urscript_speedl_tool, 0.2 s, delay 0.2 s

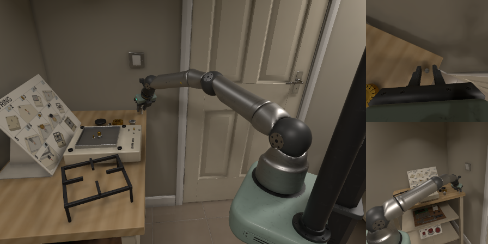R -219 550 1241, -34 84 43, 79 0 61, 28. Base. Camera 582, 2 45 89, 100 -4 0

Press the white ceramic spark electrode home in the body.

speedl(in_tool([-0.001, -0.002, -0.003, 0.00, 0.01, 0.01]), a=5)
rq_move(254)
set_base([0.000, 0.000, 0.00])
